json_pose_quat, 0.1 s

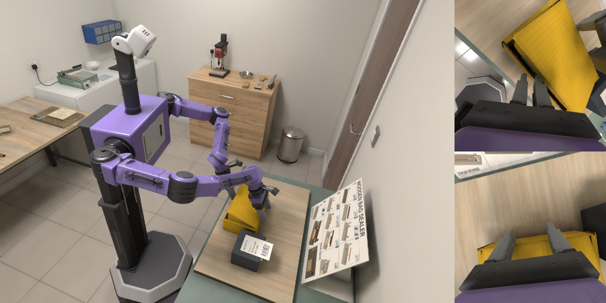R 654 -45 89, 43 -5 -90, -15 -99 -1, 66. L 489 9 98, 40 -5 -92, 48 -84 26, 16. Base. Camera 597 -859 991, -14 79 -59, 97 21 6
{"right": {"position": [0.654, -0.045, 0.089], "rotation": [0.012, 0.972, -0.072, 0.221], "gripper": 0.066}, "left": {"position": [0.489, 0.009, 0.098], "rotation": [0.082, 0.940, 0.271, 0.188], "gripper": 0.016}, "base": [0.000, 0.000, 0.000]}

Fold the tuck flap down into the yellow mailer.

{"right": {"position": [0.651, -0.044, 0.084], "rotation": [0.015, 0.974, -0.068, 0.216]}, "left": {"position": [0.490, 0.010, 0.096], "rotation": [0.065, 0.949, 0.274, 0.144]}}
